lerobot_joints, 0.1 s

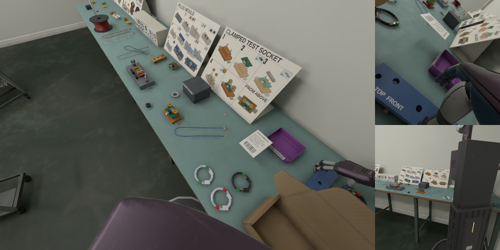R joints 77 79 -106 84 133 -46 -79, 423 -383 75, 0 1 -100, 54 84 0, 68, tips 13 -1 104, 20 80 105, 6 80 105, -9 34 56, -18 33 50. Torso joints 692. Base. Camera 115 24 601, 51 22 -83, 40 -92 0
{"j1.pos": 77.4, "j2.pos": 79.5, "j3.pos": -105.8, "j4.pos": 84.0, "j5.pos": 133.0, "j6.pos": -45.8, "j7.pos": -79.0, "grip.pos": 85, "thumb_x.pos": 12.7, "thumb_y.pos": -1.3, "thumb_z.pos": 104.5, "index_x.pos": 19.9, "index_y.pos": 79.5, "index_z.pos": 105.5, "middle_x.pos": 5.7, "middle_y.pos": 79.8, "middle_z.pos": 105.2, "ring_x.pos": -8.6, "ring_y.pos": 34.0, "ring_z.pos": 55.8, "little_x.pos": -17.6, "little_y.pos": 33.0, "little_z.pos": 49.9, "t1.pos": 692.2, "forward.pos": 0.0, "left.pos": 0.0, "turn_left.pos": 0.0}

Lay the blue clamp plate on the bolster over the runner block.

{"j1.pos": 76.9, "j2.pos": 79.3, "j3.pos": -105.8, "j4.pos": 83.6, "j5.pos": 133.3, "j6.pos": -45.6, "j7.pos": -79.5, "grip.pos": 84, "thumb_x.pos": 12.7, "thumb_y.pos": -1.2, "thumb_z.pos": 104.5, "index_x.pos": 19.9, "index_y.pos": 79.7, "index_z.pos": 105.4, "middle_x.pos": 5.7, "middle_y.pos": 80.0, "middle_z.pos": 105.2, "ring_x.pos": -8.6, "ring_y.pos": 34.0, "ring_z.pos": 55.8, "little_x.pos": -17.3, "little_y.pos": 33.0, "little_z.pos": 50.0, "t1.pos": 692.2, "forward.pos": 0.0, "left.pos": 0.0, "turn_left.pos": 0.0}
